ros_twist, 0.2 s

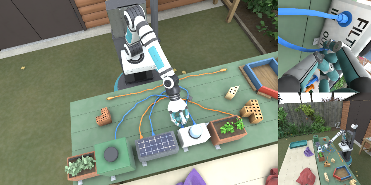R 701 181 56, 76 9 -65, 58 -53 61, 28, tips 0 30 96, 10 -6 148, 16 22 108, -7 5 147, 16 4 113. Base. Camera 986 -9 1028, -48 -1 -88, 16 98 -10

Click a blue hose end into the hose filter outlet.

twist: {linear: {x: 0.000, y: 0.000, z: 0.000}, angular: {x: 0.00, y: 0.00, z: 0.00}}
gripper: {position: 0.025}
thumb: {thumb_x: 0.000, thumb_y: 0.000, thumb_z: 0.000}
index: {index_x: 0.125, index_y: -0.036, index_z: 0.051}
middle: {middle_x: 0.000, middle_y: 0.000, middle_z: 0.000}
ring: {ring_x: -0.076, ring_y: 0.097, ring_z: 0.053}
little: {little_x: 0.000, little_y: 0.000, little_z: 0.000}
cmd_vel: {linear: {x: 0.000, y: 0.000}, angular: {z: 0.00}}
